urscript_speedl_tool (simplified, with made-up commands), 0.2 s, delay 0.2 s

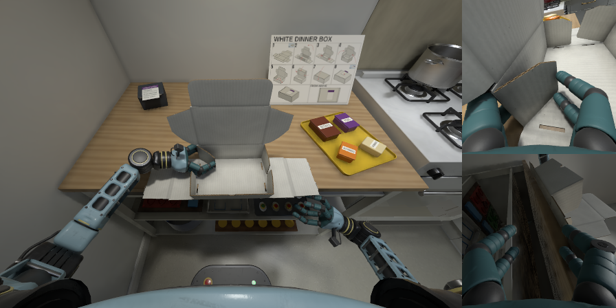R 255 590 226, -90 -15 41, 20 -97 10, 63, tips 19 -40 131, 19 40 131, -19 40 131, -19 -40 131. L -80 497 369, 92 29 27, 22 21 -95, 46, tips 19 31 131, 19 -31 131, -19 -31 131, -19 31 131. Base. Head 0 52. Camera 1373, 0 79 62, 100 0 0

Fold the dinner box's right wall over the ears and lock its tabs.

right: speedl(in_tool([0.035, 0.114, 0.015, 0.00, 0.00, 0.00]), a=5)
right: rq_move(92)
right: set_thumb([0.000, -0.026, 0.000])
right: set_index([0.000, 0.023, 0.000])
right: set_middle([0.000, 0.024, 0.000])
right: set_ring([0.000, -0.024, 0.000])
left: speedl(in_tool([0.000, 0.000, 0.000, 0.00, 0.00, 0.00]), a=5)
left: rq_move(159)
left: set_thumb([0.000, 0.000, 0.000])
left: set_index([0.000, 0.000, 0.000])
left: set_middle([0.000, 0.000, 0.000])
left: set_ring([0.000, 0.000, 0.000])
set_base([0.000, 0.000, 0.00])
set_head([0.00, 0.00])
